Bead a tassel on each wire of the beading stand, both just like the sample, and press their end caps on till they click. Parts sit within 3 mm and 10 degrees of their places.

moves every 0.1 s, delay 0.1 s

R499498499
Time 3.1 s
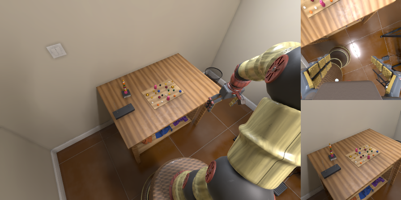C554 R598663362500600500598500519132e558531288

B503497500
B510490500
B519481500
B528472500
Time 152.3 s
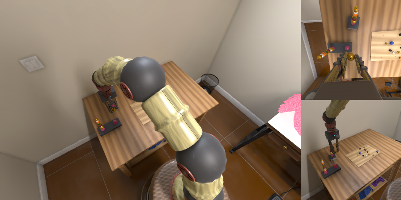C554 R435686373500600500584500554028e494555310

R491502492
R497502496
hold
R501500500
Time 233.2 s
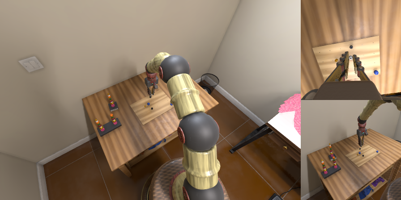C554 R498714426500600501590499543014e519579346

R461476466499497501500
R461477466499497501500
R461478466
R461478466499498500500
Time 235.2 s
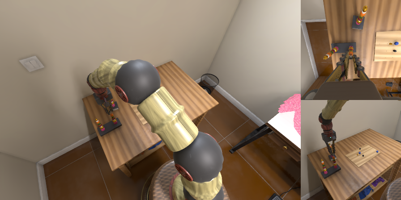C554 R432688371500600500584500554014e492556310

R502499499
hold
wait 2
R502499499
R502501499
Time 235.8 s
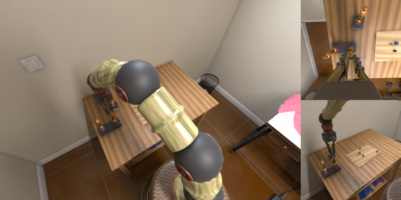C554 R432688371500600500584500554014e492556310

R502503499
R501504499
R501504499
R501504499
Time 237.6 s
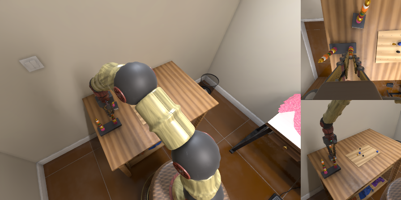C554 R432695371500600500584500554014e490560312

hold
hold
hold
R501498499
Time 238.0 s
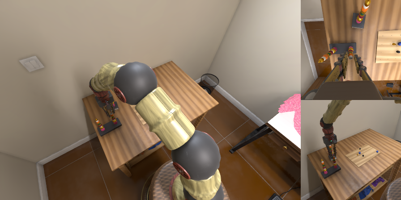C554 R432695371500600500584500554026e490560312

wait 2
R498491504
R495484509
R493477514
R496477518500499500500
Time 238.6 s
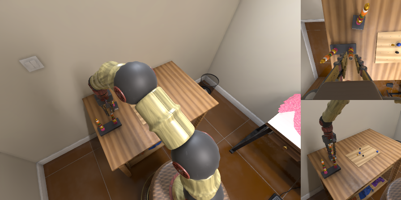C554 R430691374500600500584500554026e490559313

R506483523500496500500
R519494525500492500500
R529504524500487500500
R531508522501483500500
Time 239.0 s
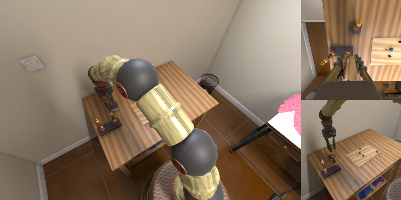C554 R434686384500600499579500561026e493560317

R530511517501481500500
R528512514501481500500
R526512513500481500500
R525512512500481500500
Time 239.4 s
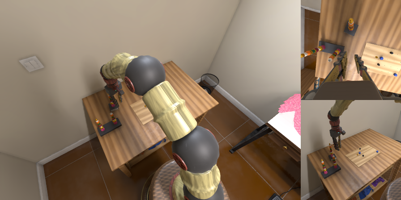C554 R444691390500600500563500578026e496561320

R524512512501482500500
R524511511501482500500
R524511510500481500500
R524512510500481500500
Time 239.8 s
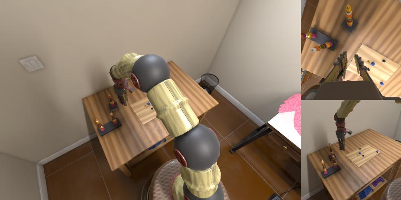C554 R454696396500600500539500592026e500563325

R523513510500482500500
R523513510501482500500
R523513510501481500500
R524513509501481500500
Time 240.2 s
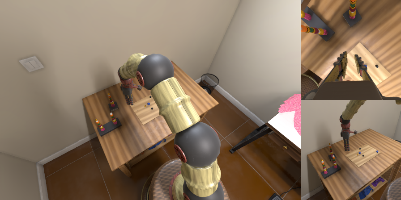C554 R464703401500600500510500600026e504567330

R524514509500482500500
R524515510500482500500
R525517510500481500500
R526519510501481500500
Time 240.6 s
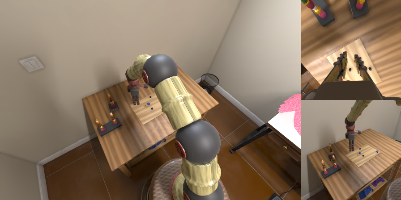C554 R474710405500600499483501598026e508571335

R527520510501483500500
R527520510501484500500
R523521508500488500500
R517519507500492500500
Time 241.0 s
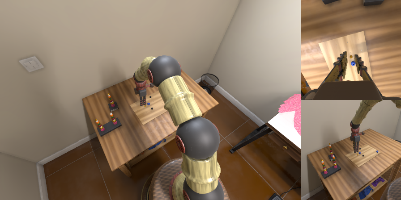C554 R484718409500600500461500592026e511575339

R510516503
R505510501501499500500
R501505499
hold
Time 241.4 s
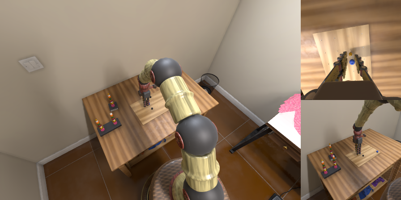C554 R488726411500600500454500589026e512580342

hold
hold
R501499498
R500500497
R499502497
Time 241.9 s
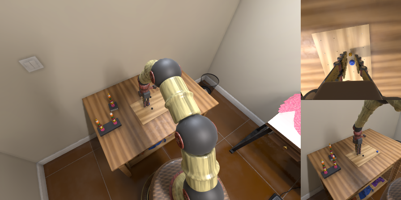C554 R488726411500600500454500589026e512580342

R499503499
R501504499
R501504499
R502505499
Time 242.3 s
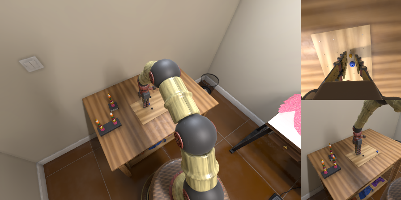C554 R487728411500600500454500589026e512581343

R501504499
R501504499
R501503499
R501502499
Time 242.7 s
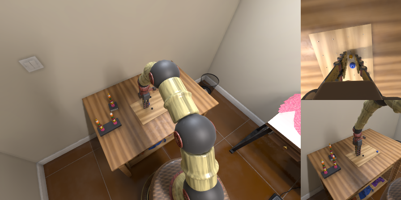C554 R487731410500600500455500589026e511583344

R501499500
hold
R501498499500500500474
R501498499
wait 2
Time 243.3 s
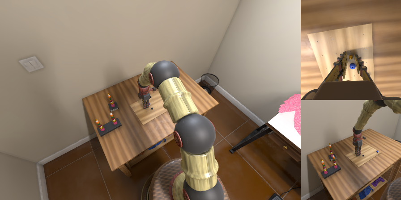C554 R487732410500600500455500589026e511584344

hold
hold
hold
hold
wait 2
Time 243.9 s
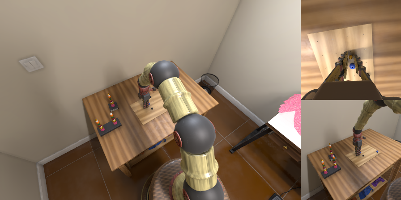C554 R487732411500600500455500589013e511584344

hold
hold
hold
hold
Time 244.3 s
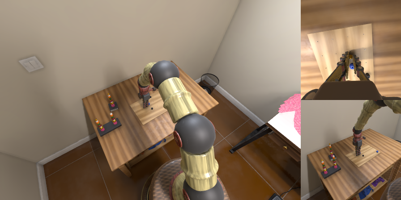C554 R487732410500600500455500589011e511584344

hold
hold
R500490499
R498480497
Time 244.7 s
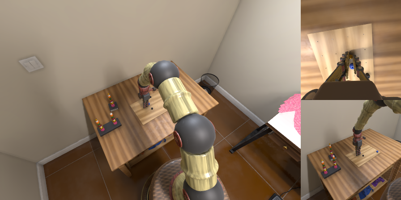C554 R487732410500600500455500589011e511584344

R492469493500505500500
R486464488500510500500
R482464485500515500500
R480469484500517500500
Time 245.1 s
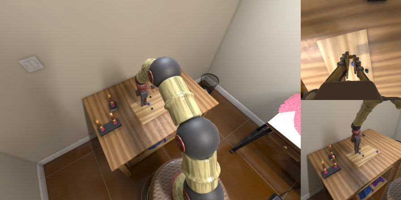C554 R483719407500600501463499593011e511576339

R481474484499518500500
R481476485499518500500
R482479485499518500500
R481480486500518501500
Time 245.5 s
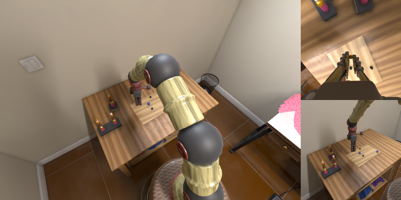C554 R475709401501600500489500599011e508568332

R482481485500519501500
R482481485500519500500
R482483485499518500500
R481483486500518500500
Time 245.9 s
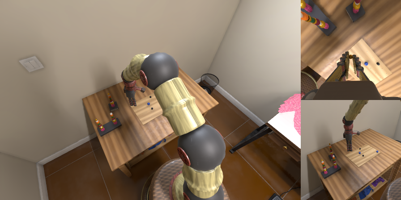C554 R465701395500600500519499598011e504562325

R482484486500518500500
R482484485500518501500
R481484485500518501500
R480484484499518500500
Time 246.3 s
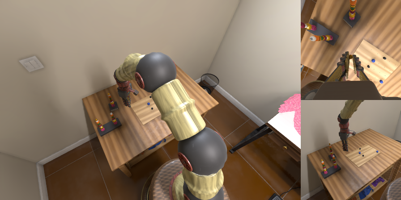C554 R457695389500600501544499590011e502558320

R480485483499518500500
R479486483500519500500
R477486482500519501500
R476485481500518501500
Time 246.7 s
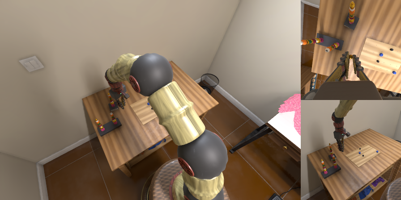C554 R448690382500600501567499574011e499556315

R475487480500517500500
R474489480500516500500
R475493481499512500500
R479497483499508501500
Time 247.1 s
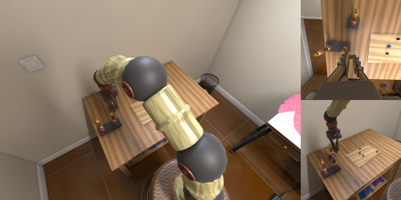C554 R437685374501600501582499558011e495555311

R486501488500504501500
R492502493
R497501496
R500500498
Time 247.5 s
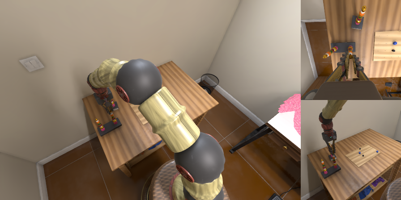C554 R432687371500600501584500555011e493555309

R501499499
hold
R501499499
hold
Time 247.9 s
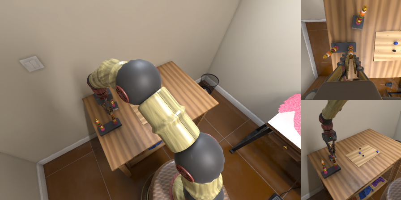C554 R432687371500600500584500555011e492556309

hold
hold
hold
hold
R502498499
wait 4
R502500499
R502501499
R501503499
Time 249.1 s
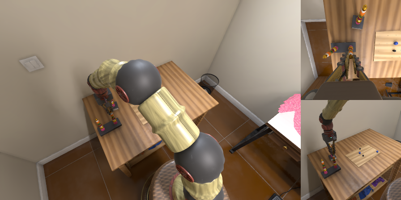C554 R432688371500600500584500555011e492556310

R501503499
R501504499
hold
hold
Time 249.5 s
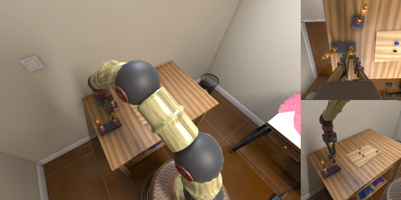C554 R432690371500600501584500555011e492557310

R502499499
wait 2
R502500499
R502502498
R502503498
R502504498
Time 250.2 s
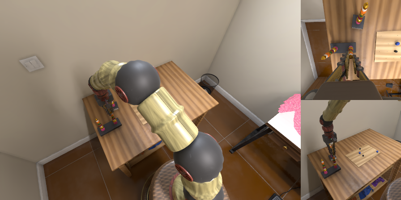C554 R432690371500600501584500555011e492557310

R502506498
R502508498
hold
R502509498
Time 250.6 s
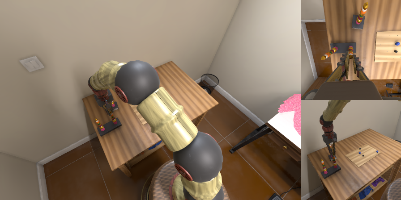C554 R432690372499600501584500555011e491557311

hold
hold
R502505498
R502502498
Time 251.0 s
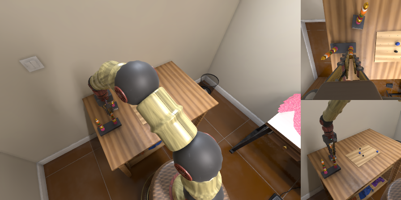C554 R431691372500600501584500555011e490558312

R502500498
R502498499
R502497499
hold
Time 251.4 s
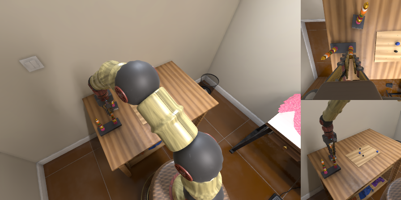C554 R432690371500600500584500555011e492557310

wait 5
R502497499500500500512
hold
hold
hold
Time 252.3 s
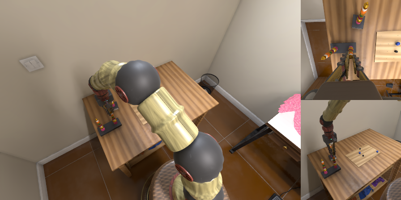C554 R432690371500600500584500555011e492557310

hold
hold
R500498499
hold
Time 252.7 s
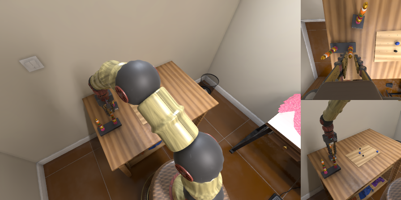C554 R432690371500600500584500555023e492557310

hold
hold
R502489498
R502480496
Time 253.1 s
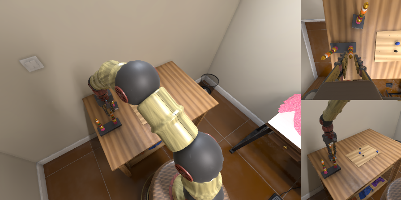C554 R432690371500600500584500555023e492557310

R503470486500500500500
R505467472500500500540
R507467460500500500540
R509472454500500500540
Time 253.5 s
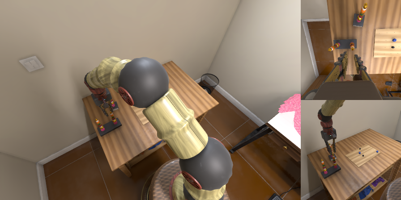C554 R434677361500600501584500555023e498547300

R509478453499500499540
R509483456499500499540
R509489463499500500540
R509492470499500500540
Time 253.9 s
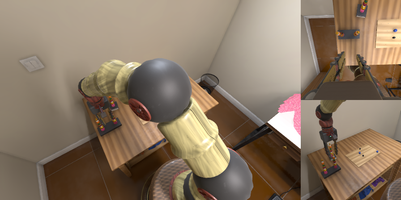C554 R436670345500600501584499555044e503541292

R508495480499500500540
R506497487499500500540
R504499494499500500534
hold
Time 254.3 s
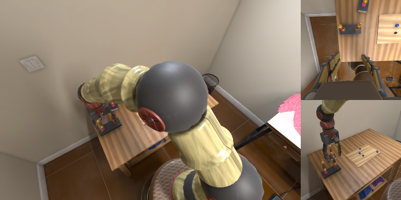C554 R439669338500600501584500555080e507538286

hold
hold
hold
hold
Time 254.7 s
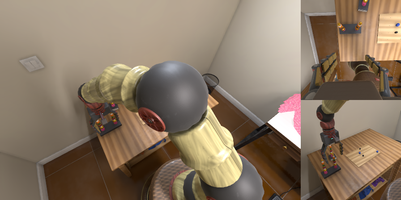C554 R439669338500600500584500555101e507538286

hold
R501498499
hold
hold
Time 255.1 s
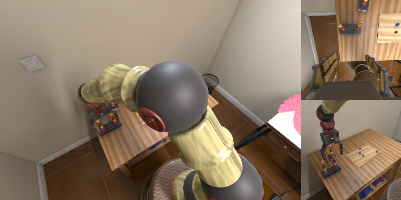C554 R439669338500600500584500555101e507538286

hold
hold
hold
hold
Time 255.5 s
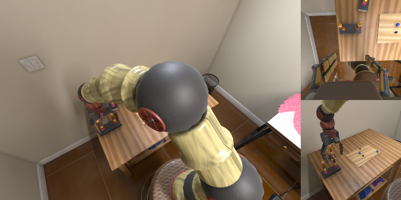C554 R439669338500600500584500555100e507538286

done
